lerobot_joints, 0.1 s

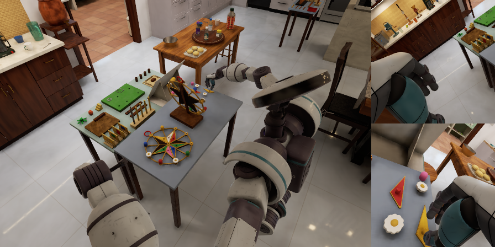R joints 83 54 -101 39 99 -26 6, 813 -751 860, 4 -1 -100, 94 -34 4, 24, tips 22 36 153, 33 80 154, 9 80 155. L joints 77 108 -47 118 96 -66 15, 464 582 1334, 4 0 -100, -100 0 -4, 50, tips 21 -23 153, 34 -93 155, 9 -93 155. Torso joints 549. Base. Camera -61 690 2085, 44 -54 -71, -79 -62 -2
{"right_j1.pos": 82.6, "right_j2.pos": 53.9, "right_j3.pos": -100.7, "right_j4.pos": 39.0, "right_j5.pos": 99.5, "right_j6.pos": -26.0, "right_j7.pos": 6.1, "right_grip.pos": 20, "right_thumb_x.pos": 21.6, "right_thumb_y.pos": 35.6, "right_thumb_z.pos": 153.4, "right_index_x.pos": 33.2, "right_index_y.pos": 80.3, "right_index_z.pos": 154.2, "right_middle_x.pos": 9.1, "right_middle_y.pos": 79.9, "right_middle_z.pos": 154.5, "left_j1.pos": 76.9, "left_j2.pos": 108.1, "left_j3.pos": -46.6, "left_j4.pos": 117.6, "left_j5.pos": 96.2, "left_j6.pos": -66.1, "left_j7.pos": 15.2, "left_grip.pos": 42, "left_thumb_x.pos": 21.1, "left_thumb_y.pos": -22.8, "left_thumb_z.pos": 153.1, "left_index_x.pos": 33.8, "left_index_y.pos": -93.3, "left_index_z.pos": 154.7, "left_middle_x.pos": 8.8, "left_middle_y.pos": -93.3, "left_middle_z.pos": 154.7, "t1.pos": 548.8, "forward.pos": 0.0, "left.pos": 0.0, "turn_left.pos": 0.0}

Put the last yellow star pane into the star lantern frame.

{"right_j1.pos": 82.1, "right_j2.pos": 53.6, "right_j3.pos": -100.3, "right_j4.pos": 38.3, "right_j5.pos": 100.0, "right_j6.pos": -25.9, "right_j7.pos": 5.4, "right_grip.pos": 21, "right_thumb_x.pos": 21.5, "right_thumb_y.pos": 35.4, "right_thumb_z.pos": 153.4, "right_index_x.pos": 33.2, "right_index_y.pos": 80.4, "right_index_z.pos": 154.2, "right_middle_x.pos": 9.5, "right_middle_y.pos": 80.0, "right_middle_z.pos": 154.4, "left_j1.pos": 76.9, "left_j2.pos": 108.1, "left_j3.pos": -46.5, "left_j4.pos": 117.5, "left_j5.pos": 96.2, "left_j6.pos": -66.1, "left_j7.pos": 15.2, "left_grip.pos": 42, "left_thumb_x.pos": 21.3, "left_thumb_y.pos": -22.3, "left_thumb_z.pos": 153.0, "left_index_x.pos": 33.7, "left_index_y.pos": -93.4, "left_index_z.pos": 154.7, "left_middle_x.pos": 8.8, "left_middle_y.pos": -93.4, "left_middle_z.pos": 154.7, "t1.pos": 548.9, "forward.pos": -0.2, "left.pos": 0.0, "turn_left.pos": 0.0}
